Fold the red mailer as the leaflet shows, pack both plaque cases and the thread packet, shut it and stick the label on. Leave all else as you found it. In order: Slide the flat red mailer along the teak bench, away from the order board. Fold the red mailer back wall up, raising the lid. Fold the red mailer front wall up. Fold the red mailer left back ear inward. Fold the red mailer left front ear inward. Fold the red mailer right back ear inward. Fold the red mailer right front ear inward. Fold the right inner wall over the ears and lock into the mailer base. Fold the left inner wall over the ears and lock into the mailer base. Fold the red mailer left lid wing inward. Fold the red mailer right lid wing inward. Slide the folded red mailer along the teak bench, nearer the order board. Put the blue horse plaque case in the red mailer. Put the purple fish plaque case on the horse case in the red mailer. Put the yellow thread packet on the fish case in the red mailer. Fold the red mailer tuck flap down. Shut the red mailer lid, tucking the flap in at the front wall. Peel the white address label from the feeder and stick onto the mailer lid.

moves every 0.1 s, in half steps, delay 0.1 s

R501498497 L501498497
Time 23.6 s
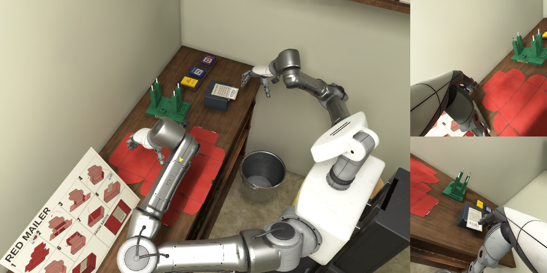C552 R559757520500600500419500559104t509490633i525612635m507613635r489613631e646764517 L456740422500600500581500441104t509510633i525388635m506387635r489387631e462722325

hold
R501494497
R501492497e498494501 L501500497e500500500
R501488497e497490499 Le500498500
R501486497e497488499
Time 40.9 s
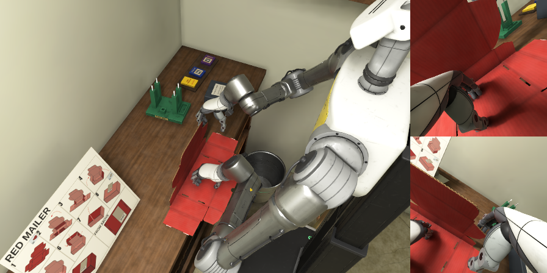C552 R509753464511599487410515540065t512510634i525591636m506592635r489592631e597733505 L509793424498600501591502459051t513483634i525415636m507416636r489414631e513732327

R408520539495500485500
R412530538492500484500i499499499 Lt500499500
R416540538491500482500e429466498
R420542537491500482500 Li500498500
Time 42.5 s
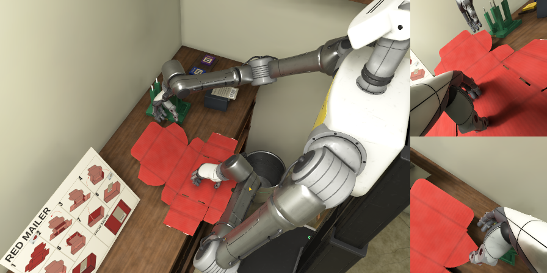C552 R468764482535591477417541537064t514522635i526604634m506598637r489595632e559714501 L508793424500600500591501459052t513483634i525415635m506415635r489414631e513732328

Rt512557470i502527481m498550474r494544480
Rt507528480i501511490 Lm500498501
Rt502508492i500507493m500505496r498510491
Rt500501498i496494507m500490509
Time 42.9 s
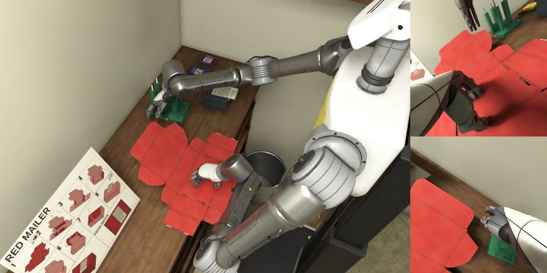C552 R468764482535591477417541537040t529600606i529650610m504663613r482650612e559714501 L508793424500600500591501459052t513483634i525415635m506415635r489414631e513732328

Rt498489500i490460526m499453523r500478514
Rt496471495i490424530m500405504r504422516 Lt500499501
Rt493451485i495414516m502402464r507396478
Rt495460484i500440501m503438446r507421449
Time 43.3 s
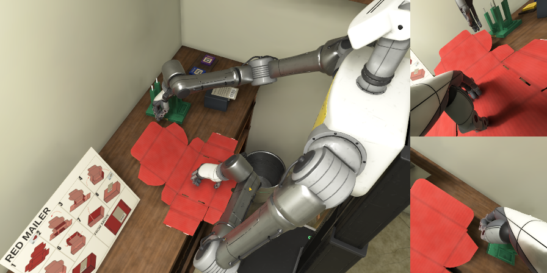C552 R468764482535591477417541537000t526582605i517599638m504586632r484598630e559714501 L508793424500600500591501459052t513483634i525415635m506415635r489414631e513732328

Rt498478485i502466496m502480460r504469450
Ri501489498r501496477 Lm500499501
Rt499496499i500495499r500500492 Lt500501500
R502492499t500498499 L501508496t500502500i500499501m500497502r500499500
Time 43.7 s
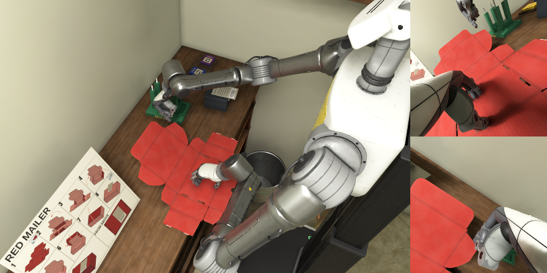C552 R468764482535591477417541537000t523550590i519554635m506547581r489543573e559714501 L508793424500600500591500459052t513483634i525415635m506415635r489414631e513732328

R502458499t500498499 L493482486t499506500i500495501m500492502r500495500
R497426499499500503500t500499498 L482456468503498501500t498511500i500492500m500488501r500492500e481476464
R473432484501492515500t500500498 L468460446506498500500t498511500i500490500m500489499r500490500e477462436
R449458469501484525500 L454484425508500497500t499507499m500495498e482452415
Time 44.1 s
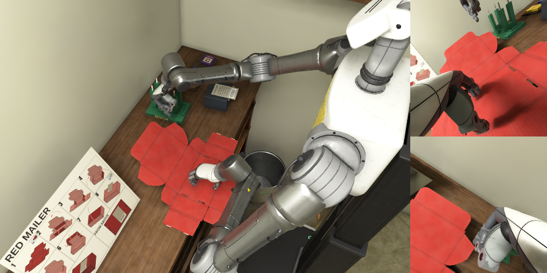C552 R466754482533592477415539536000t522547588i519551634m506547581r489543571e558712502 L505787420500600502591501459067t512490634i525409636m506405637r489408631e511730324

R431484461501480534500 L448498414508500497500m500499499e489448409
R423500457501478538500 L446502415506500498500e492444412
R423508457499478539500 L448500419506500498500m500501500e496442418
R426512454498480537500 L450500420508500497500e500438422
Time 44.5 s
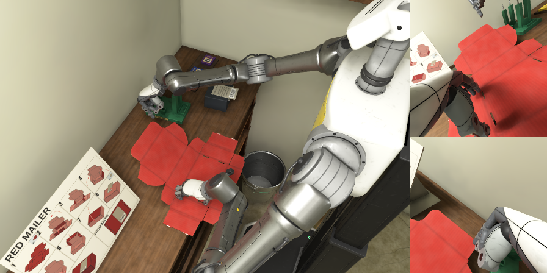C552 R450751473513597481404517522000t522547587i519550634m506547581r489543571e554711499 L494787402501600507591501459076t511495634i525403636m506403635r489403631e509719305

R444524444501488525500 L450504420508498499500e504442428
R465540436500496513500 L455508427506498500500e507452442
R489550451 L472522452504500499500
R512554474 L488532479
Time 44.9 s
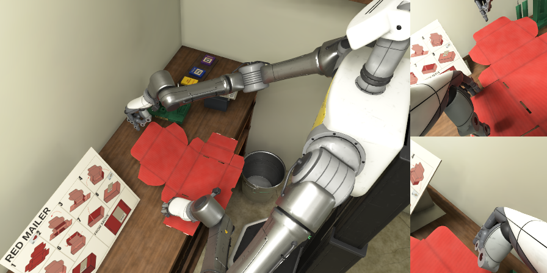C552 R438758461501598482401504515000t522547587i519550634m506547581r489543571e550712490 L483789386503599511592502460076t511495634i525403636m506403635r489403631e510707289

R526544489 L499534496
R531528493 L503526503
R521512495 L506520500
L506520500t500499501m500498501
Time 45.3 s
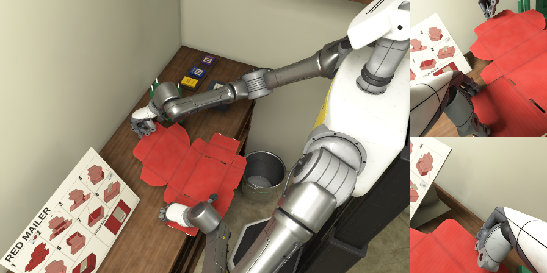C552 R443766458500598482401503515000t522547587i519551634m506547581r489543571e553718487 L482793385503599511592502460076t511495633i525403636m506404634r489403631e511708288

Ri500502501 Lt500499501
Lm500498502
Ri500501500
hold
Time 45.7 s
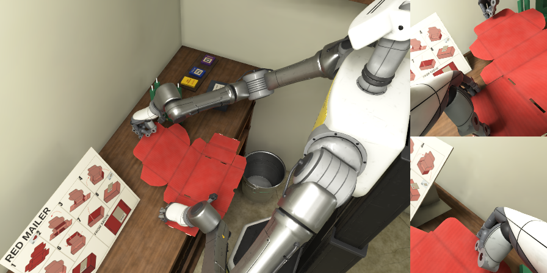C552 R443766458500598482401503515000t522547587i519552635m506547581r489543571e554718487 L482793385503599511591502460076t511496634i525403636m506405634r489403631e511708289

hold
R501498502i500499500 Lm501497503
Ri500498500 Lt500498501m501496503
Ri500499500
Ri500501500 Lm501495502
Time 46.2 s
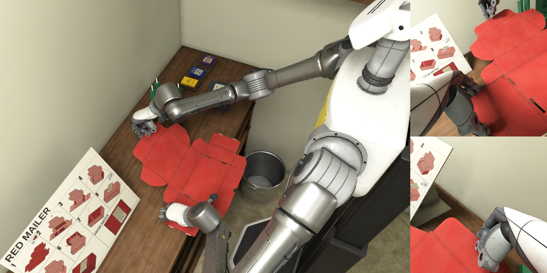C552 R443766458500598482401503515000t522547587i519552635m506547581r489543571e554718487 L482793385503599511592502460075t511496634i525403636m506405635r489403631e511708288

Ri500501500 Lt500499500i500499500m501497501
R513480495499500498500 Lt500496500i500502500m500499500
R535446485498500494500i499502501 L506522500502500499500t500491500i500505500m500502500
R554426479497500492500e516496533 Lt500487500i500507500m500503500
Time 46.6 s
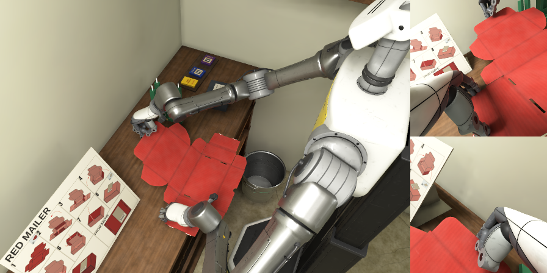C552 R444764458500598481401503515000t522547587i519549634m506547581r489543571e554719487 L482793385503599511592502460075t511495634i525403636m506405635r489403631e511708288

R563424475 Lt500489500i500504500m500502501
R568430471 Lt500492500i500501500m500502501
R574438469501498502500 Lt500494500i500498500m500501501
R580448467502498506500i500499500 Lt500496500i500497500
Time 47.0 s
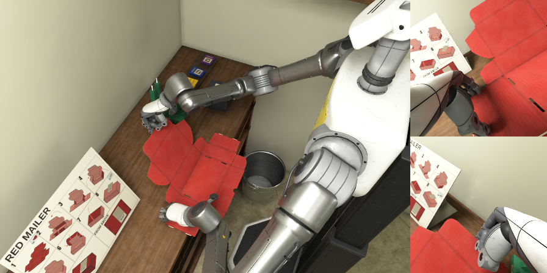C552 R455751453503598481401506516000t522548587i518552635m506547581r489543571e560720493 L482793385503599511592502460072t511494634i525409636m506404634r489403631e511708288

R585456465502500506500 Li500497500
R588464462504500505500 Lt500497501i500497500m500500501
R590474460504498505500i500499500
R592482461501498504500e540526499 Lt500498500
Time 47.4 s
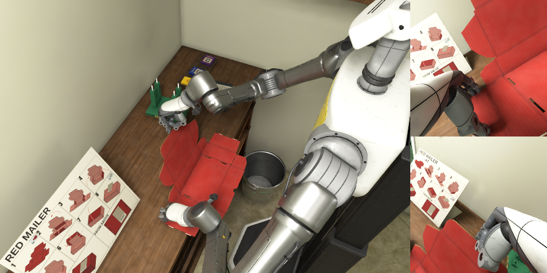C552 R475739445497598483401499515000t522548587i519551634m506547581r489543571e569726495 L482793385503599511592502460074t511495633i525406636m506404634r489403631e511708288

R594492460501500504500e543528495
R594502460503500503500e547530490
R594510460503500503500e552532486
R594520460503500503500e558534484 Lt500498501i500499500
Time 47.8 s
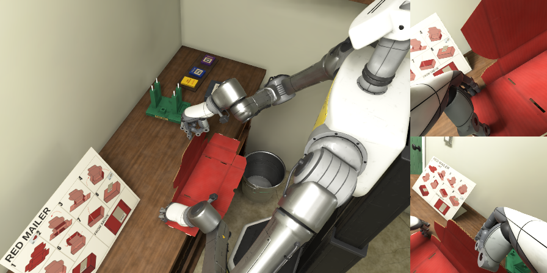C552 R494737436492599485401494515000t522548587i518552635m506547581r489543571e579733493 L482793385503599511591502460075t511495633i525405636m506404634r489403631e511708289

R592530459501498504500e562534484
R588538462501498504500i500498499e569532486
R585546463501500504500e576528486
R579554466503500503500i500497499e579524489 Lt500499500m500499501
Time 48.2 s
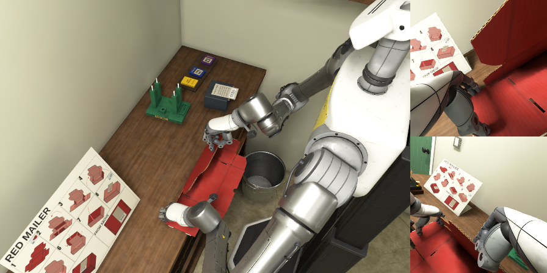C552 R514743428488598487402490515000t522548587i519552634m506547581r489543571e593740490 L482793385503599511591502460075t511495634i525404636m506404634r489403631e511708289

R573562468503500503500e581520490 L506520500
R543562483501500502500e562510501
R493556505i500499500e522498515
R456552520499498496500i500501500
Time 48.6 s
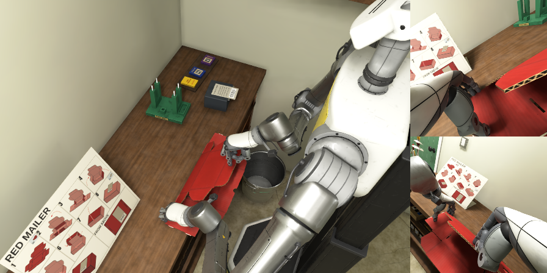C552 R528755422484598489402486515000t522548587i519549634m506547580r489543571e609744488 L482793385503599511591502460075t511495633i525404636m506404634r489403631e511708289

R445550524i500502500
R445550526497500497500i500502501
R447548525
R447548525497500499500e477490512
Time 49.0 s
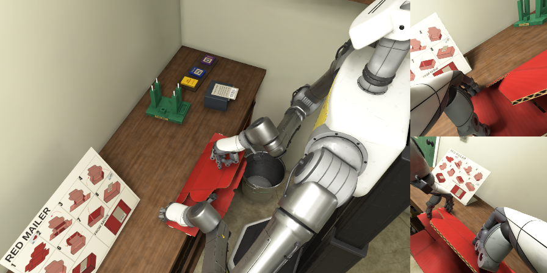C552 R517767426487598488402489514000t522547587i519549634m506547581r489543571e606742492 L482793385503599511591502460076t511496633i525404636m506405634r489403631e511708289

R447548525i499503501e474490511
R445548526499500498500e473492508
R445550524e473494501
R458542519497502499500e480496499
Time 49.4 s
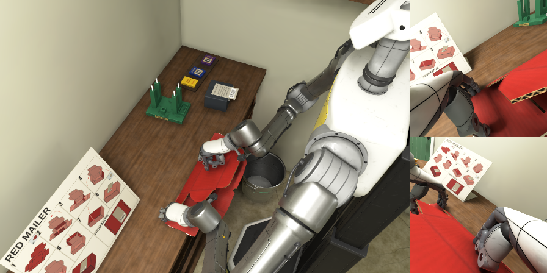C552 R506777431489599487401491514000t522547587i519552635m506547581r489543571e601740494 L482793385503599511591502460075t511496633i525404636m506404634r489403631e511708289

R482532510
R499524503
R506522498
R506524498500500500500
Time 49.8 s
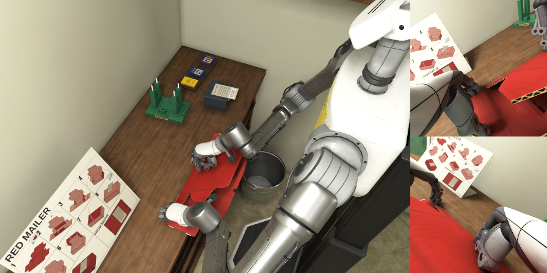C552 R500784434490598486401492515000t522548587i518553635m506547581r489543571e599740493 L482793385503599511591502460075t511496633i525404636m506405634r489403631e511708289

R506526498
R506530498
R506532498
R508532497
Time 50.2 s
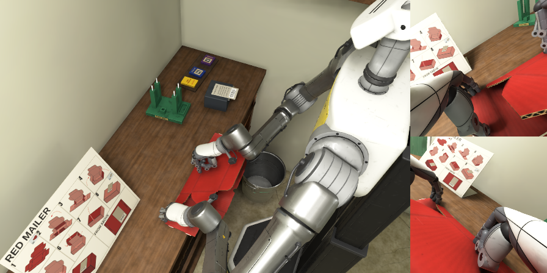C552 R500786433488598486402490515000t522548587i519551634m506547580r489543571e600740492 L482793385503599511591502460075t511495633i525404636m506404634r489403631e511708289

hold
hold
Ri499503501
Ri499504501
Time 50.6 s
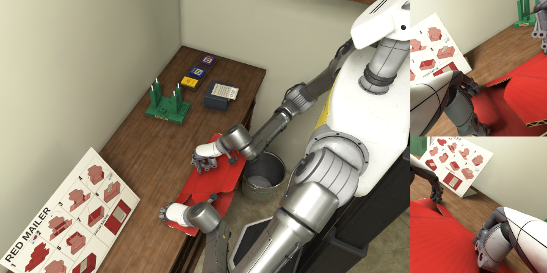C552 R500786433488598486402490515000t522548587i519550634m506547580r489543571e600741492 L482793385503599511591502459075t511495633i525404636m506404634r489403631e511708289

hold
hold
hold
hold
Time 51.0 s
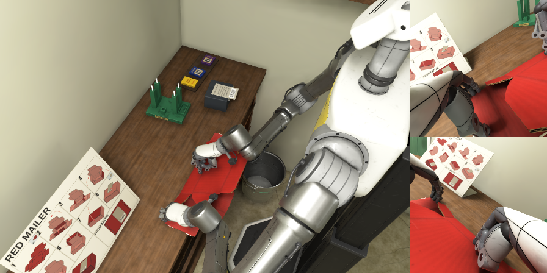C552 R501787433488598486402490515000t522547587i519549634m506547580r489543571e600741492 L482793385503599511591502459075t511495633i525404636m506404634r489403631e511708289

hold
Ri499506502
hold
hold
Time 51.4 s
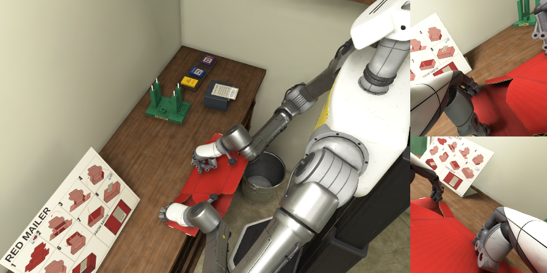C552 R501787433488598486402491515000t522547587i519549634m506547581r489543571e600741492 L482793385503599511591502459075t511495633i525404636m506404634r489403631e511708289

Ri498507502
Ri498508502
R504524501
hold
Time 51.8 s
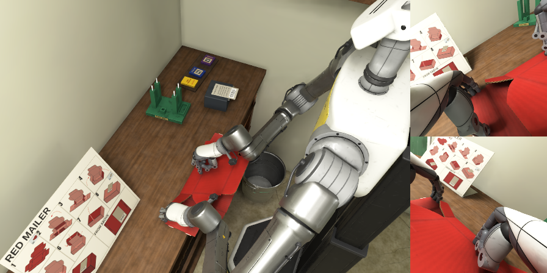C552 R501787433488598486402491515000t522547587i519550634m506547580r489543571e600741492 L482793385503599511591502459075t511495633i525404636m506404634r489403631e511708289

hold
Ri498509503
hold
Ri498510503
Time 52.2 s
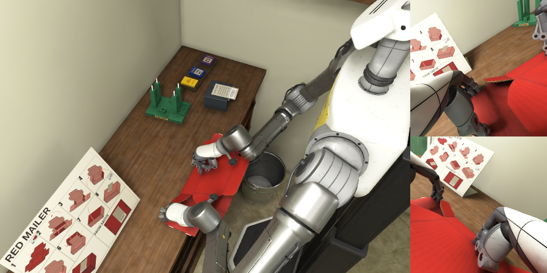C552 R501787433489598486402491515000t522547587i519549634m506547581r489543571e600741492 L482793385503599511591502460075t511495633i525404636m506404634r489403631e511708289

hold
hold
Ri499506502
hold
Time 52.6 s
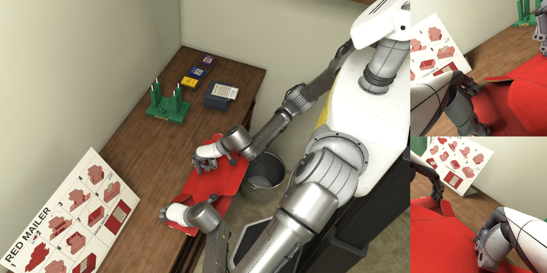C552 R501788433488598486402491515000t522548587i518555635m506547581r489543571e601741492 L482793385503599511591502460075t511495633i525404636m506404634r489403631e511708289

Ri499505501
R502518499i499503501
hold
Ri499503501
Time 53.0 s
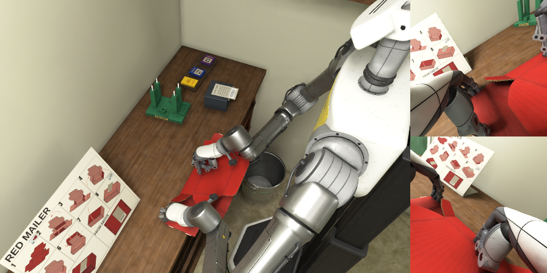C552 R501788433488598486402491515000t522548587i518554635m506547580r489543571e601741492 L482793385503599511591502460075t511495633i525404636m506404634r489403631e511708289

hold
hold
Ri499502501
Ri500502500
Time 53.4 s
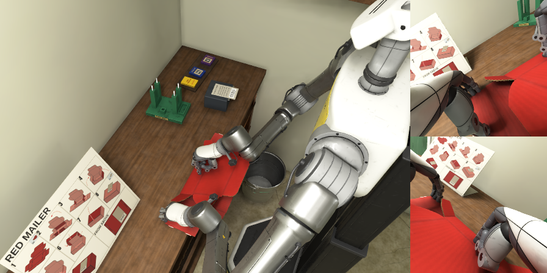C552 R501788433488598486402491515000t522548587i518554635m506547580r489543571e601741492 L482793385503599511591502460075t511495633i525404636m506404634r489403631e511708289

Ri500501500
hold
hold
hold
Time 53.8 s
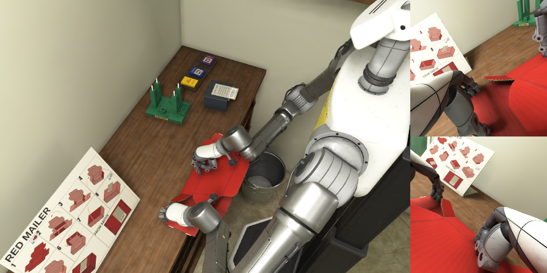C552 R501788433488598486402490515000t522548587i518554635m506547580r489543571e601741492 L482793385503599511591502460075t511495633i525404636m506404634r489403631e511708289

Ri500499500
hold
hold
Ri500499500
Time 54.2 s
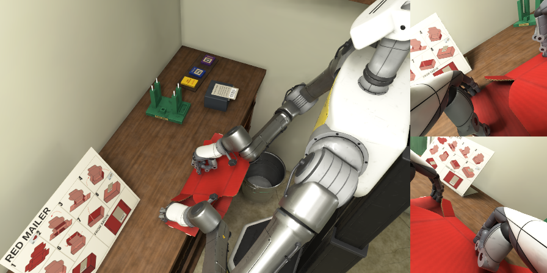C552 R501788433488598486402490515000t522548587i518554635m506547580r489543571e601741492 L482793385503599511591502460075t511495633i525404636m506404634r489403631e511708289

hold
Ri500499499
Ri500498499
hold
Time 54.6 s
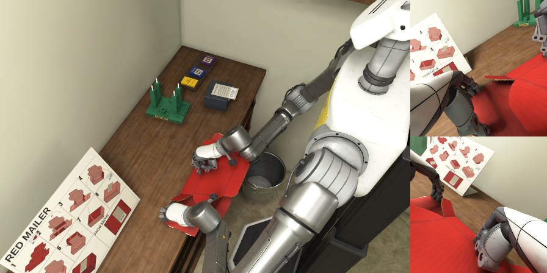C552 R501788433488598486402491515000t522548587i518553635m506547580r489543571e600741492 L482793385503599511591502460075t511495633i525404636m506404634r489403631e511708289

hold
R512500498
R518488496
R516480497
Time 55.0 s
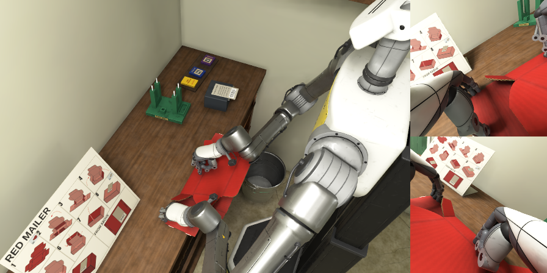C552 R501788433489598486402491515000t522547587i519551634m506547581r489543571e601741492 L482793385503599511591502460076t511496633i525404636m506405634r489403631e511708289

R517470494e501496508
R526456491i500501500e503496509
R537446485i500501500e510498505
R543440483e511502500
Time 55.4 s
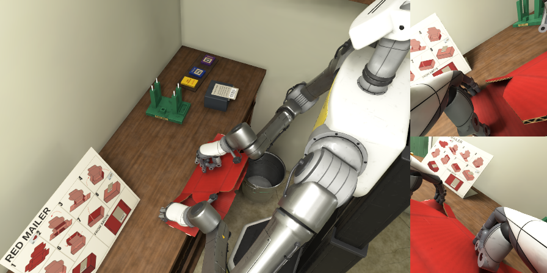C552 R506781432489598486402491515000t522547587i519550634m506547580r489543571e602741493 L482793385503599511591502459076t511496633i525404636m507405634r489403631e511708289

R542436481e506502498
R538434482503500501500e501502496
R534434483e497502492
R533434484501500502500e495502491
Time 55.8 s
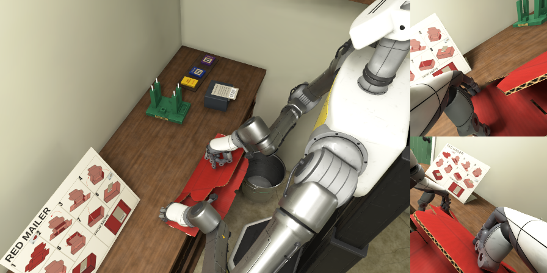C552 R514767428488598487402490515000t522547587i519550634m506547580r489543571e605741493 L482793385503599511591502459076t511496633i525404636m507405634r489403631e511708289

R533430486501500502500i500501500e490504489
R533430486e484504485
R524432489503500501500i500501500e475502483
R485442505502500499500e453492493
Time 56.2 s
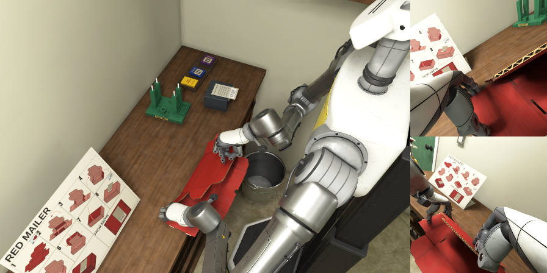C552 R522753425487598487402489515000t522547587i519549633m506547581r489543571e603742491 L482793385503599511591502459076t511496633i525404636m507405634r489403631e511708289

R443452525499500496500i500501500e432482505
R421458534497500492500e426474512
R419462535497500492500i499503501e430470512
R419470535498500494500e438468516
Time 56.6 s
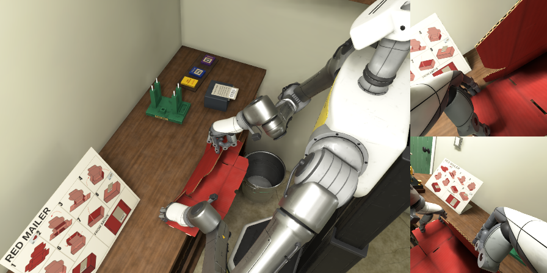C552 R513742429489598486402491515000t522547587i519548633m506547581r489543571e591739491 L482793385503599511591502459076t511496633i525404636m507405634r489403631e511708289

R418480538499500496500i499502501e445470518 L506516498
R416488538497500497500e450470516 L506502498
R414494539497500497500i500502501e454470514 L504484499
R414500539498500494500e457468511 L503468501
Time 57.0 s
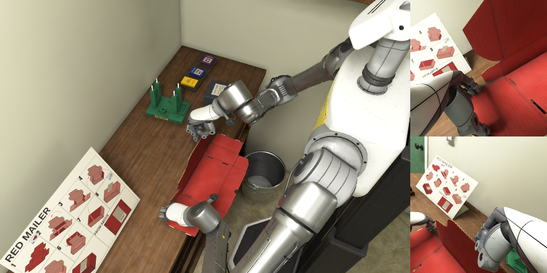C552 R495738436494599484401497515000t522547587i519550634m506547581r489543571e578732495 L483793385503599511591502459075t511495634i525404636m507404634r489403631e511708288

R424506536499500496500e462470507 L505460502
R456504524497502499500 L504474501
L504490501
hold
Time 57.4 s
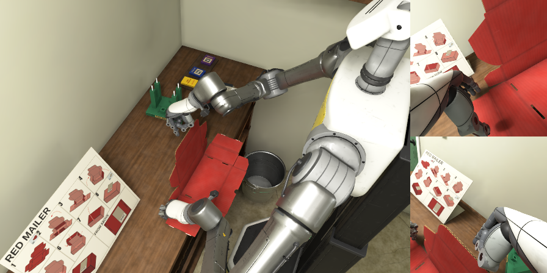C552 R479738443499598483401501515000t522548587i519551634m506547580r489543571e570726496 L482787385503599512592502460075t511494634i525404636m506403635r489403631e510705287

hold
hold
hold
R502502499
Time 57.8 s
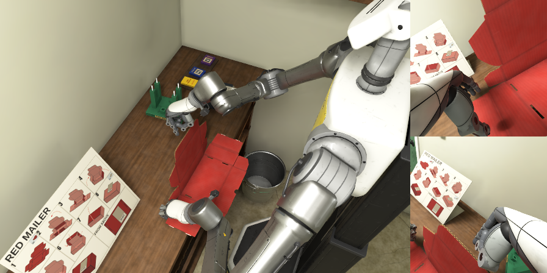C552 R479738443498598482401501516000t522548587i519551634m506547581r489543571e570726496 L483787385503599512592502460075t511494634i525404636m506403635r489403631e510704287

hold
hold
R504500501
hold
R503500501
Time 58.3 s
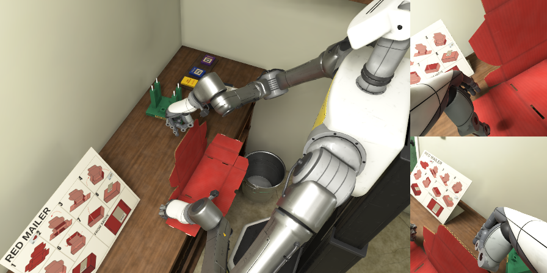C552 R479739443498598482401500516000t522548587i519551634m506547580r489543571e570726496 L483787385503599512592502460075t511494634i525404636m506403635r489403631e510704287

R513478500501496502500 L506508500500502500500
R534438499501492504500 L516524498500504500500
R564432496502488506500 L521532499500504500500
R600462494505480509500 L515530499e505516509
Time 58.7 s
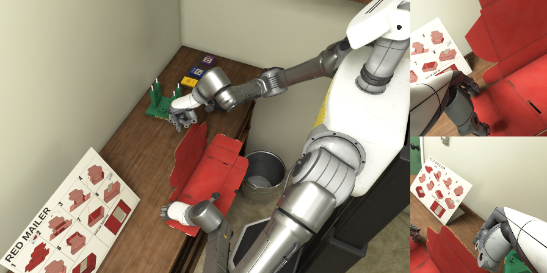C552 R483731443496598483401498512000t522548587i519551634m506547580r489543571e570725497 L485790385503599512591502458075t511494634i525404636m506403635r489403631e511706287

R621492493506474511500 L507520502
R628504495506472511500 L503510501
R617526488504472511500e604520535
R598560478503474509500
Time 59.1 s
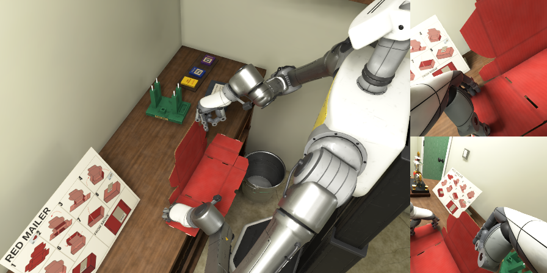C552 R508729441490599486401489493000t522548587i519551634m506547580r489543571e585729505 L485793385503599512591502458075t511495634i525404636m506404635r489403631e512708287

R584584472503476508500 Lm501499501
R576596469503478508500
R571598468503478509500 L504508501
R571600468503478509500 Lt500499501
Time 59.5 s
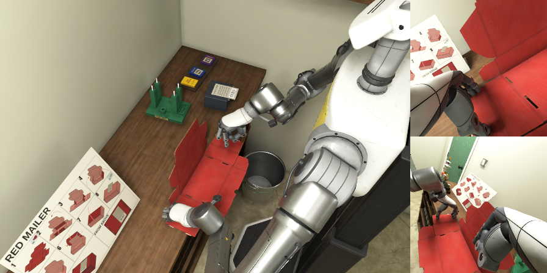C552 R526747435485598487405482476000t522548587i519551634m506547580r489543571e611735506 L485793385503599512591502458075t511495633i525404636m506404635r489403631e512708288

R572600470503478509500e602498495 Lm500499502
R570600471503480509500e594494494
R568600471503480509500
R565602473503480508500 Lm501498501
